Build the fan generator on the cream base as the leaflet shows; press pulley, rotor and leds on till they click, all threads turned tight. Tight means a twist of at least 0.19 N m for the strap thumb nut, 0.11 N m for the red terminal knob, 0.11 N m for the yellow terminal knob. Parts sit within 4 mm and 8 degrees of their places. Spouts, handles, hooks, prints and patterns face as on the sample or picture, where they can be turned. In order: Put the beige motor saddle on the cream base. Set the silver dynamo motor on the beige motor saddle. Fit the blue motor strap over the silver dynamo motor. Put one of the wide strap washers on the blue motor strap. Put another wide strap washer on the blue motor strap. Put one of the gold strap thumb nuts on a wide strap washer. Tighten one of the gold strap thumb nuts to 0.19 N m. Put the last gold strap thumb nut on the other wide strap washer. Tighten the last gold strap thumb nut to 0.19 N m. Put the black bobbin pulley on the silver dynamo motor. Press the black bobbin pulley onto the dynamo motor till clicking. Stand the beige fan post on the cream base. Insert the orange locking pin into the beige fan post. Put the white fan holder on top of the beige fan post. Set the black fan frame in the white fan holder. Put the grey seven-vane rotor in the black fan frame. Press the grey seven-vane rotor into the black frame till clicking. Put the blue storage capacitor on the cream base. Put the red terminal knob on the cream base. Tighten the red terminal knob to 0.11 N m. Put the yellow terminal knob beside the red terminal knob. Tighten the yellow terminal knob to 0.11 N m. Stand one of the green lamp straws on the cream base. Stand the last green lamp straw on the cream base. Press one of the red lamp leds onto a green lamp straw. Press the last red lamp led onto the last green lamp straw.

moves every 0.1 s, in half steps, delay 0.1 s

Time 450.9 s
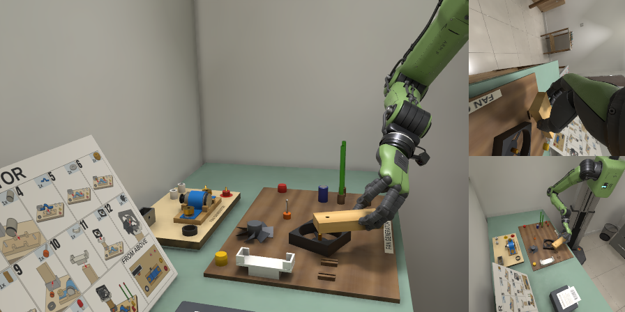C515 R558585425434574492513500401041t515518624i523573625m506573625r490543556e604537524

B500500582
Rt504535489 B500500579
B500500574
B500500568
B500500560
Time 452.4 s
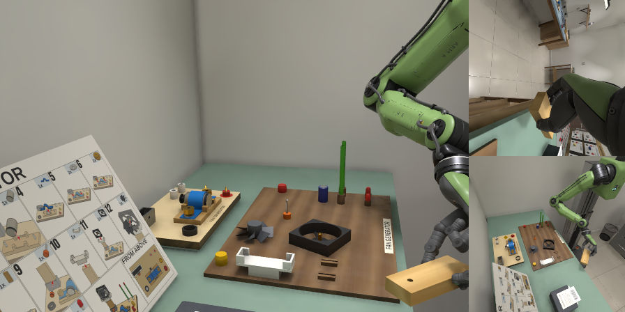C515 R566585384438574475537500407041t516518624i523573625m506573625r490543556e584537490

B534499458
R501498504 B518499477
hold
hold
hold
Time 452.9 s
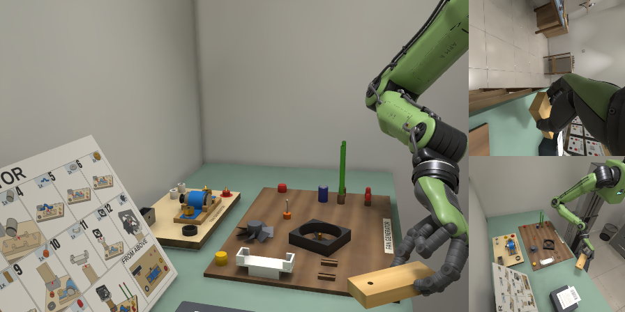C515 R558584384436574480530500405041t516518624i523573625m506573625r490543556e584536487

R501500496
hold
hold
hold
hold
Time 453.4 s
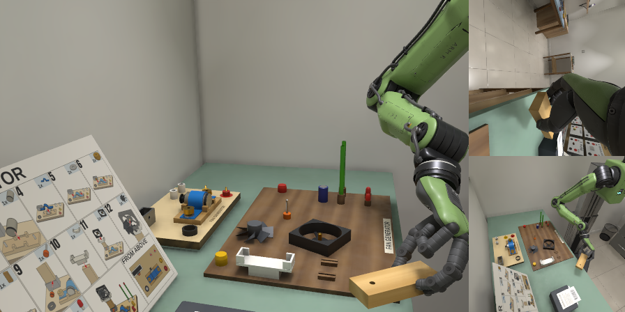C515 R558585383436574480530500405041t516518624i523573625m506573625r490543556e585537487

R500498500
R500496498
R500496500
hold
hold
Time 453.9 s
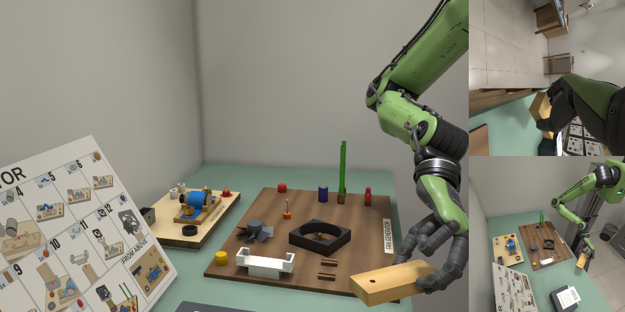C515 R558584383436575480530500405041t516518624i523573625m506573625r490543556e584536487

hold
R480502515508508497500
R455504534517516496500
R435500547521524497500t502535489
R426494552521530497500
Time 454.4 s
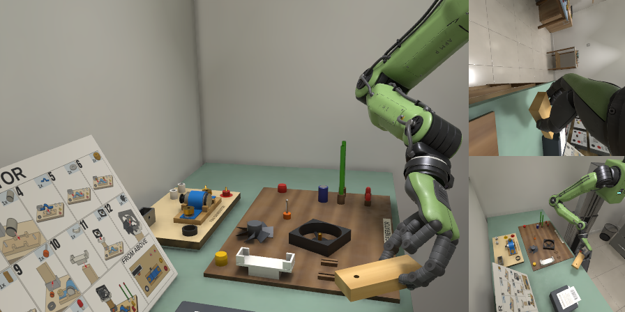C515 R549585391437577497518510402041t516518624i523573625m506573625r490543556e574529487

R427488548516536498500
R431486545514540502500
R436486541510540503500
R440486540506540503500
R442488536501540504500
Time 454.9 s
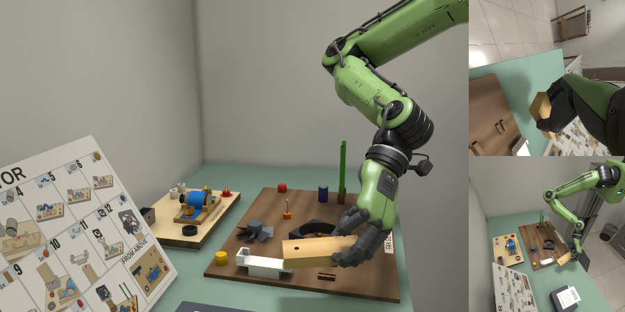C515 R533582403440576523487519403041t515518624i523573625m506573625r490543556e557514484

R447490535499540506500
R449490533497540506500
R451490532495540507500
R453490530495540507500
R455490530493538509500
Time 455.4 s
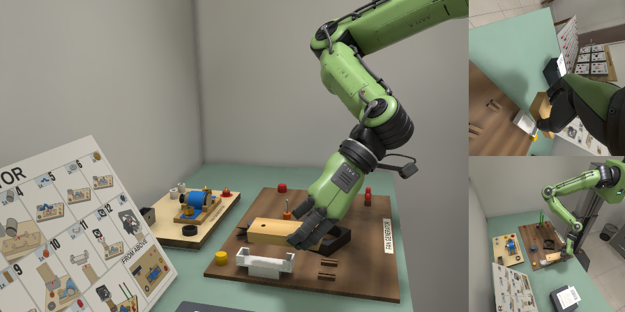C515 R520580412447575541453514413041t515518624i523573625m506573625r490543556e552509481

R455490530493538509500
R457490530491538509500
R460490529489538509500
R460490529488536510500
R460490527488536510500
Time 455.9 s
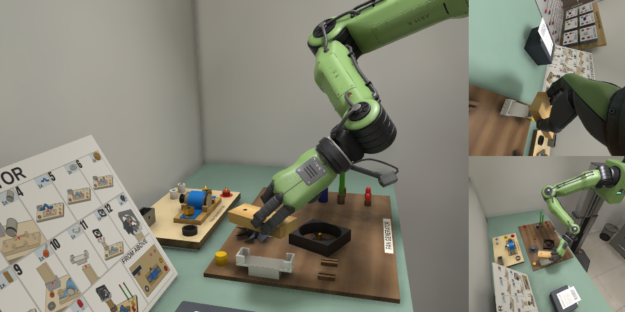C515 R510578420457575550425502433041t515518624i523573625m506573625r490543556e550508480

R462490527488536510500
R464490527486536512500
R464490527486536512500
R464492527486534512500
R466492526484534512500
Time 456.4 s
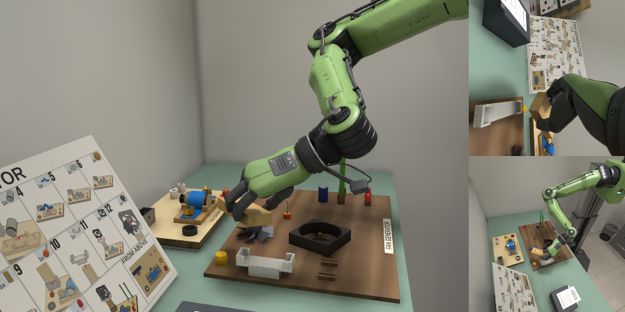C515 R500576428466577554408485464041t515518624i523573625m506573625r490543556e550510478

R466490526484534514500
R468490526484534514500
R470494526486534516500
R470494524486534516500
R470492524486534516500
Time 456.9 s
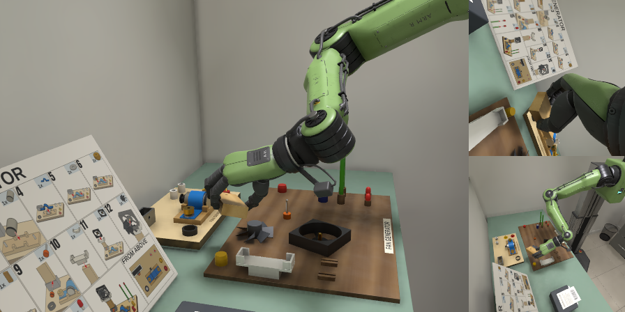C515 R492575434472581552404471494041t515518624i523573625m506573625r490543556e551512476

R471492522486534516500
R471492522486532516500
R473494522485532518500
R473494522485532518500
R473494522483534518500
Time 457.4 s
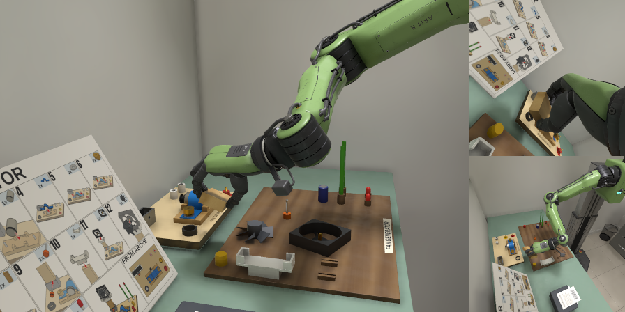C515 R485574440475584548413459526041t515518624i523573625m506573625r490543556e551517472

R473492522484534516500
R475492523484532516500
R475492523483532518500
R474492525485532520500
R475496523485532518500
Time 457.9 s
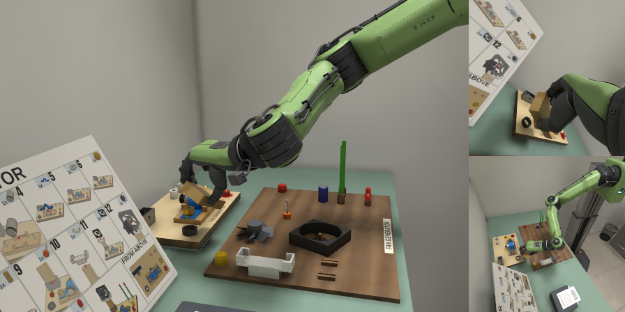C515 R478572445476587543432453556041t515518624i523573625m506573625r490543556e550519467

R475494523485532520500
R475494521485530520500
R475494523485530520500
R475494523485530522500
R473494522485530522500
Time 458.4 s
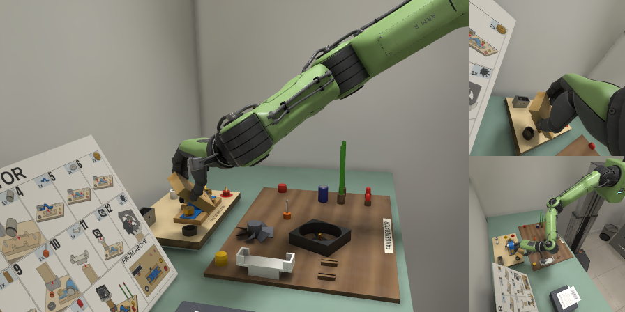C515 R470571451470588537462454580041t515518624i523573625m506573625r490543556e549520461

R473494522483528524500
R473494522483528524500
R474492525483526524500
R474496525483526524500
R472494524482524526500
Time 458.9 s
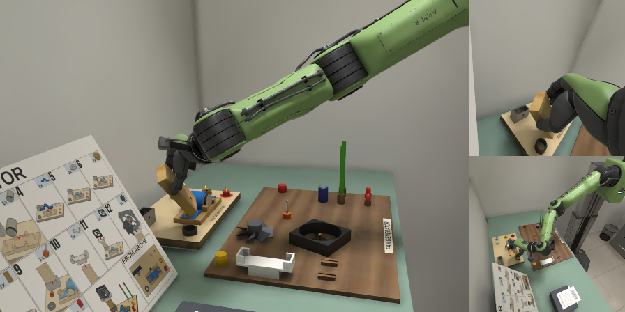C515 R462570457460586531493463593041t515518624i523573625m506573625r490543556e546520455

R470494526482524528500
R470494528482522530500
R470494528482520530500
R470494528482518530500
R468494530481516532500
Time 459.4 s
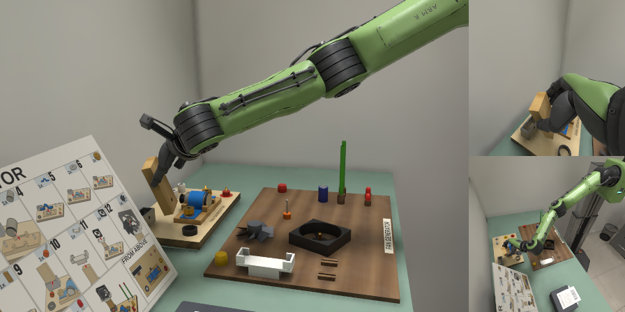C515 R455569464446580526516479596041t515518624i523573625m506573625r490543556e544517450

R468496530481514532500
R470496528482512530500
R477496523484510524500
R481496518489506519500
R491498509494504511500
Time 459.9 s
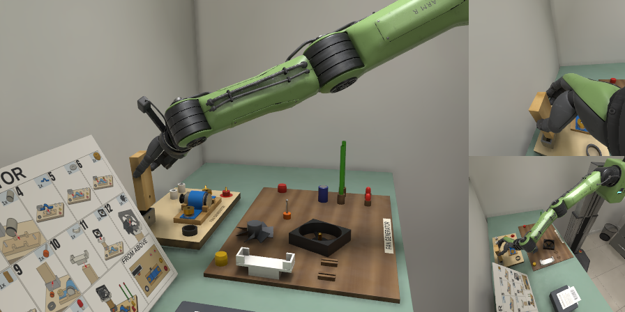C515 R447568470430569521528499596041t515518624i523573625m506573625r490543556e542515449

hold
hold
R498494498500502500500
R498490498
R498490498500502500500
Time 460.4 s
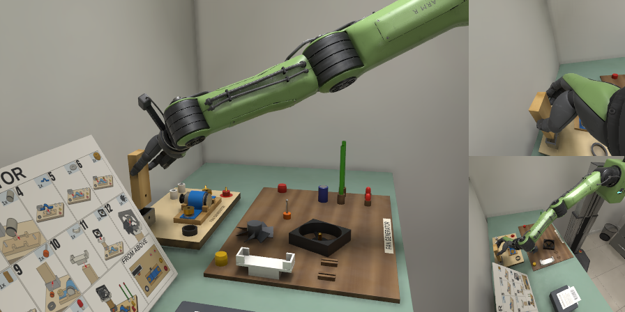C515 R446567471429567522530500595041t515518624i523573625m506573625r490543556e542515448

hold
hold
hold
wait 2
R500508498
R500520498e500518498
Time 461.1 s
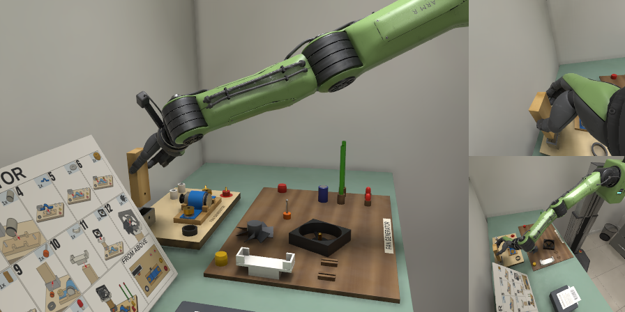C515 R446567470429567522530500595041t515518624i523573625m506573625r490543556e542515448

R500526500e500524498
R500518500e500516498
hold
hold
hold
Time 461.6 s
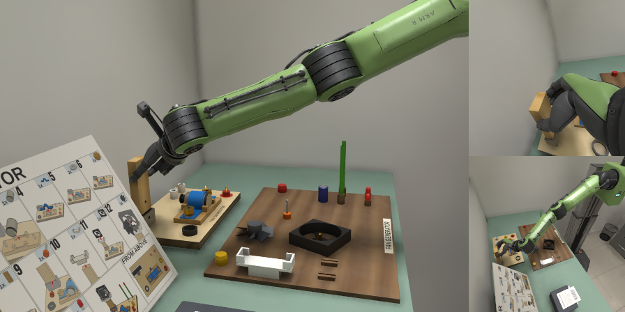C515 R446571470429567522530500595041t515518624i523573625m506573625r490543556e542519448

hold
hold
R500504500
R500512500e500512498
R500518500e500520500
R500516498e498518498
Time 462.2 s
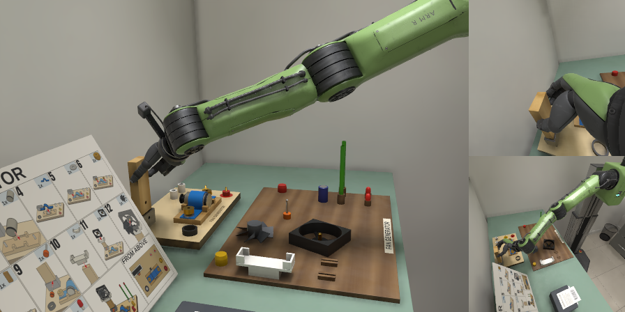C515 R446572471429567522530500595041t515518624i523573625m506573625r490543556e542521448

hold
hold
hold
R500512500
R500524500e500518498
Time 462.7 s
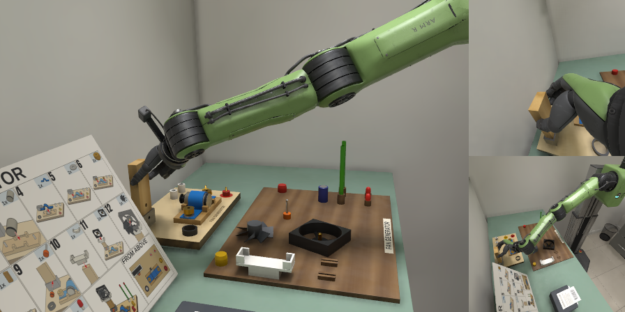C515 R446573470429567522530500595041t516518624i524573625m506573625r490543556e541522448

R500540500e500534498
R498548500e500542498
R496542499e500532498
hold
hold
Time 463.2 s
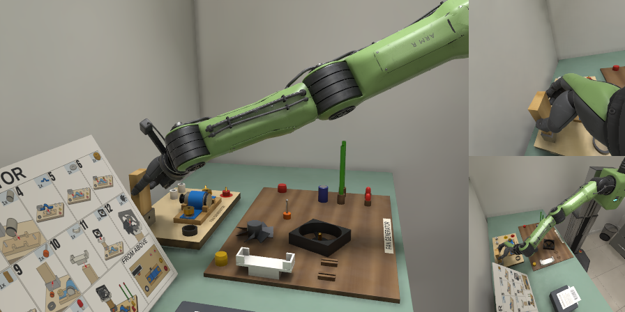C515 R446580470429567522530500595041t516518624i524573625m506573625r490543556e541529448

hold
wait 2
R500506500t500519496i500490498m499490497
R498504500t499500500i500499500m500499500
Rt500499500i500502500m500501500
Rt500498500i499503500m500503500
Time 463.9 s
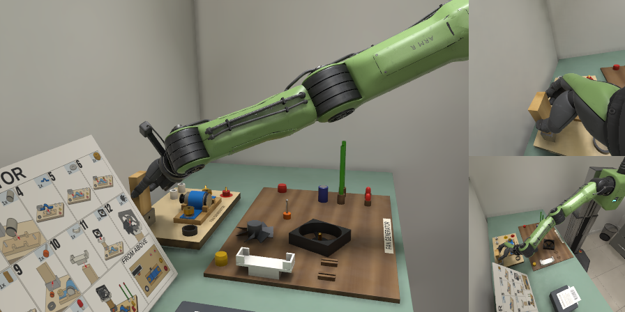C515 R446580471429567522530500595045t516515624i524575625m506575625r490543556e541529448

R500502500t500497500i500504500m500504500
Rt500493500i500508500m500508500r500499502
Rm500508500r500498506
Rt499496500m500505500r500497507
Rt499500500r500498506
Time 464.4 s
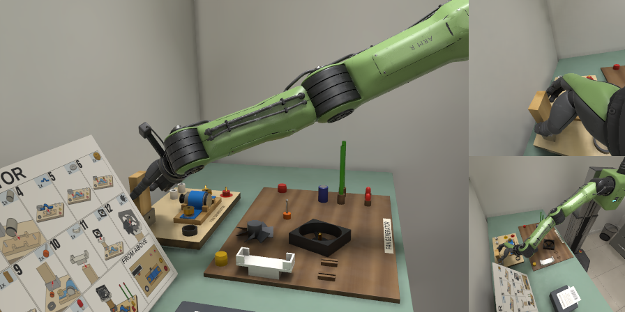C515 R446580471429567522530500595060t516509624i524583625m506584625r490541561e541529448

Rr500499505
Rr500500503
hold
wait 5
Rt500505500i500495500m500495500
hold
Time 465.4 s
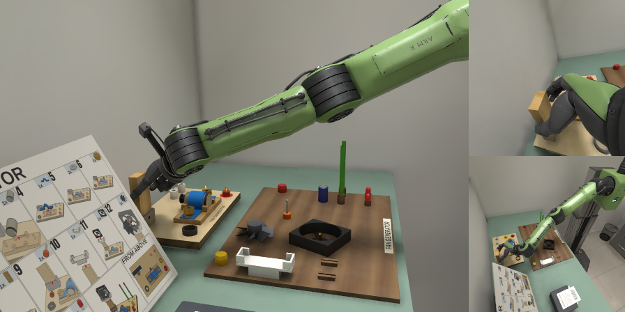C515 R446580471429567522530500595057t515510624i524583625m506583625r490540566e541529448

Rt500505500i500495500m500495500
Rt500504500i500495500m500495500
Rt500504500i500495500m500495500
Rt500499500i500495500m500495500
Ri500495500m500495500
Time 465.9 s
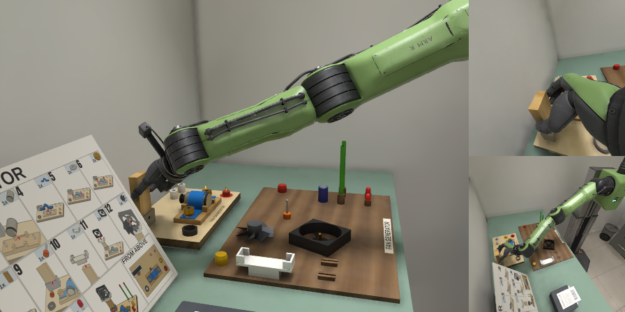C515 R446580471429567522530500595045t515514625i524575625m506575625r490540566e541529448

Rt500508499i499497499m500497499
Rt502526495i499490498m500491497r500501498
Rt503541488i498484496m499484494r500500497
R502500498t504543485i498481495m499482493
Rt504543484i498478494m499479492r500500497
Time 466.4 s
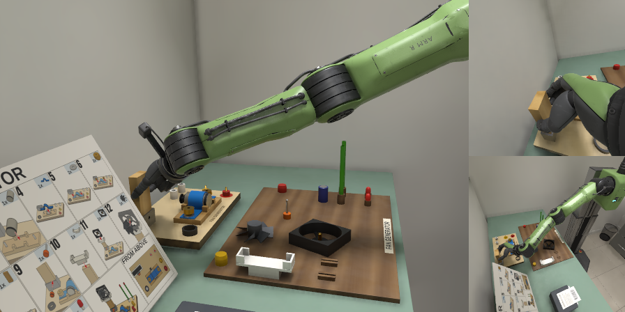C515 R446580470429567522530500595041t515518624i523574625m506574625r490540563e541529448

R502502500r500500497
R502506500
R502510500498498500500r500500497
R500514500
R500516500498498500500
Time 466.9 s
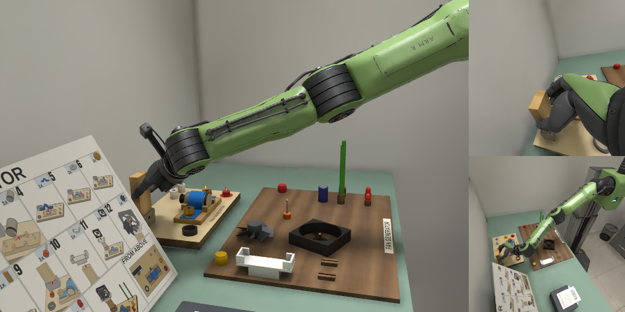C515 R446581470429567521529501596040t516518624i524574625m507574625r490540559e541529448

Rr500501498
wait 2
R498508500t501522495i498488498m499489497
R498504500500500500500t499500500i500499500m500499500r500499501
Rt500499500i500502500m500501500
Rt500498500i500503500m500503500
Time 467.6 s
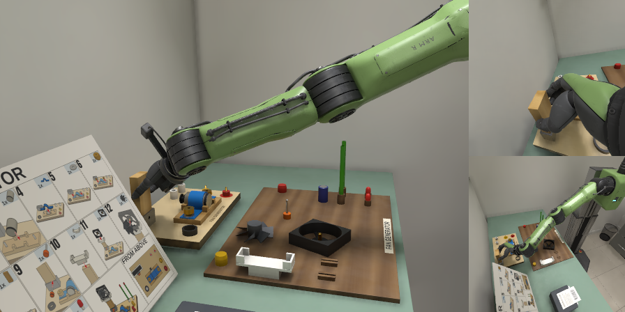C515 R446581471429567521529501596043t516516624i524575625m507574625r490541557e542530449

Rt500498500i500504500m500504500
Rt500492500i500507500m500508500r500500502
Rt499492500i500508500m500508500r500500505
Rt499495500i500505500m500505500r500499506
Rt499500500r500500505
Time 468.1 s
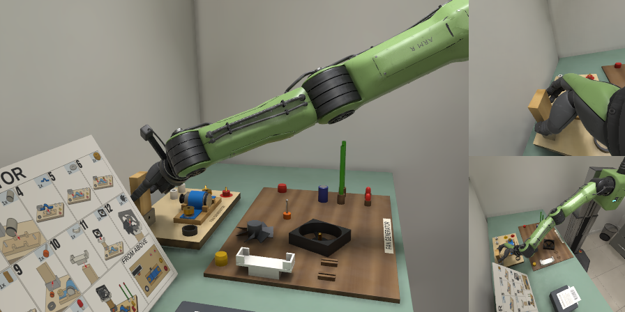C515 R446581470429567521529501596060t516509625i524583625m507584625r490540561e542530448

Ri499500500r500500503
Rr500500502
hold
Rr500500501
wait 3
R500494500
R500482500e500482500
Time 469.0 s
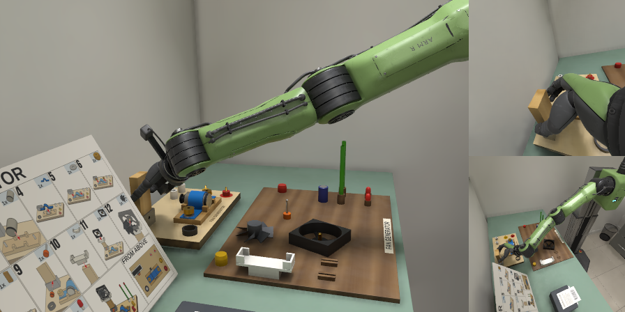C515 R446581470429567521529501596059t515510625i523584625m507584625r490540566e542529448

R502466500e500464498
R502460500e500458500
R504468501e500468500
R502484500
hold
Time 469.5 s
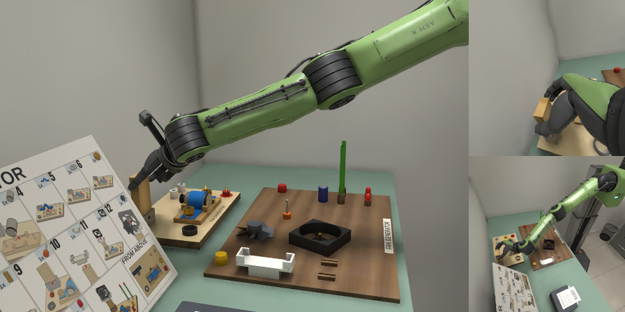C515 R446574471429567521529501596059t515510625i523584625m507584625r490540566e542521448

hold
hold
hold
R513498492507498493500
R524502485516494484500
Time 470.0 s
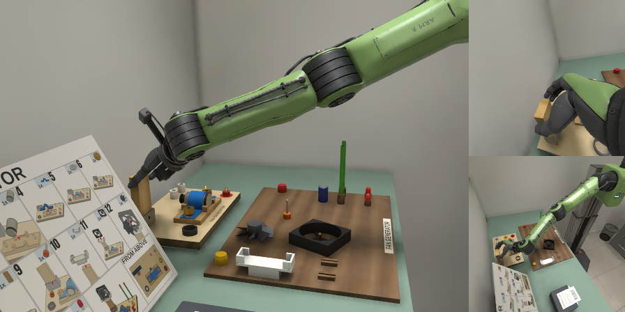C515 R446574470429567521529501596059t515510625i523584625m507584625r490540566e542522449

R535506481523488479500
R539506481527484480500
R537506483527480480500
R532504486527476484500
R526504489524472485500
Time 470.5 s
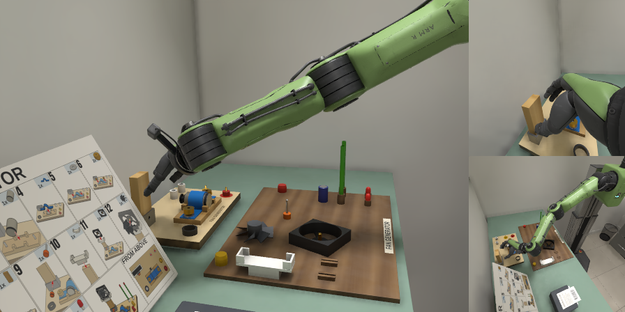C515 R455575466438573528514476596059t515510625i523584625m507584625r490540566e546525458

R521504493524470487500
R515502494522468489500
R513504494519466491500
R511504495519466491500
R511502495519466491500
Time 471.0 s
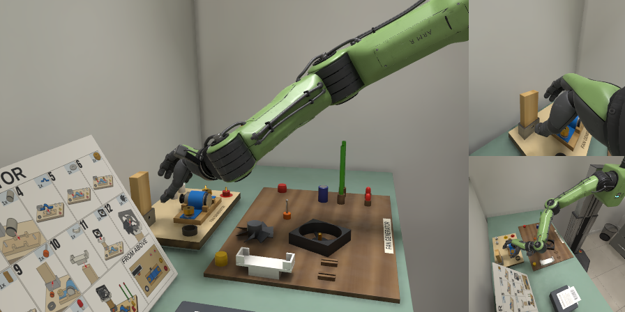C515 R460576464438574525484457589059t515510625i523584625m507584625r490540566e548522470

R509502495520466489500
R507502495520466489500
R505504497518468488500
R505504497518468486500
R505504495520468487500
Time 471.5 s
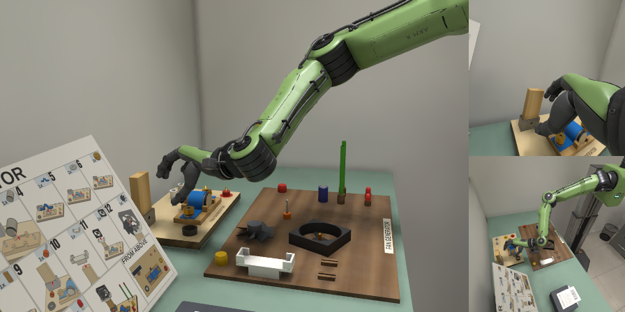C515 R462577463438576520455446571059t515510625i523584625m507584625r490540566e548512477

R505504495520468485500
R503506494520468485500
R501508494520468485500
R499510494519470482500
R497512494519470482500
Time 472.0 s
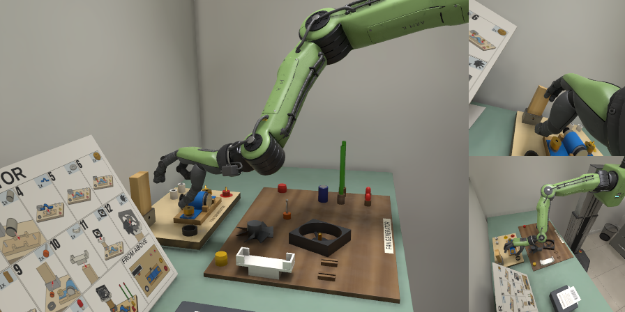C515 R463579462444581517431443544059t515510625i523584625m507584625r490540566e544500477

R495514493519470480500
R493518491515470478500
R490522488512470475500
R488522486508472475500
R484520486502472472500
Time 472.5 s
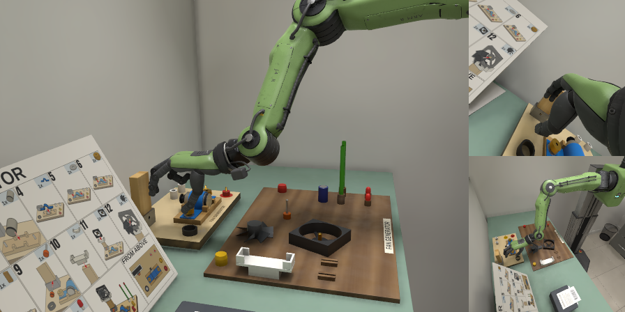C515 R461584459456588515413454515059t515510625i523584625m507584625r490540566e539492471

R484520486498474469500
R488516486494476469500
R493512489490478468500
R497506492487480466500
R503500494487480466500
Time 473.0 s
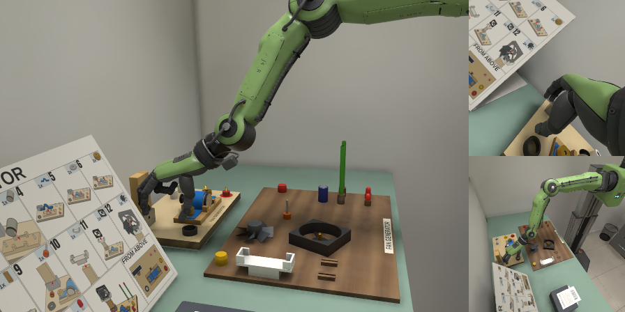C515 R459588455479598503402479496059t515510625i523584625m507584625r490540566e538490468

R508496497487482466500
R516490498484484468500
R524486503483484465500
R531482506483484465500
R539482508482484467500
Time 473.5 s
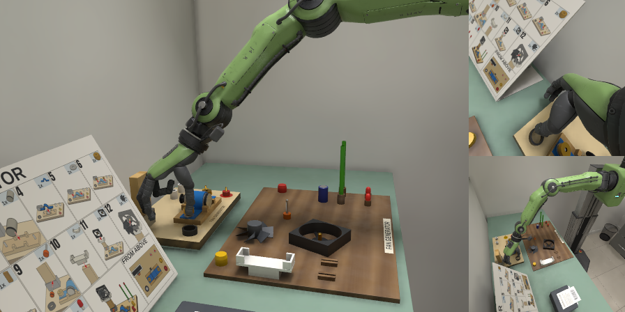C515 R464586455510599489402508481059t515510625i523584625m507584625r490540566e538491468

R546480504480484469500
R554484504476484470500
R559486500473484474500
R561494494471482480500
R564500487468482483500
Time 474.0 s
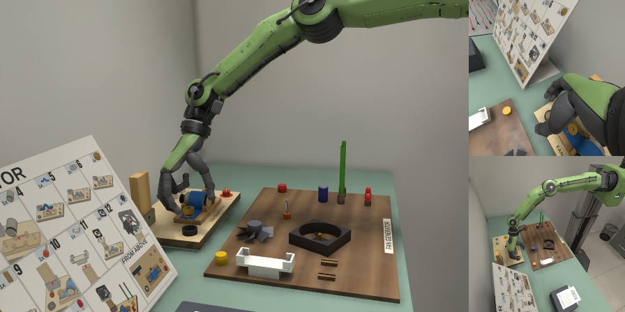C515 R479582455539588471412526461059t515510625i523584625m507584625r490540566e541494474

R568506479467480487500
R568508475467478489500
R569512471467478493500
R569514469466478497500
R569512469468476500500
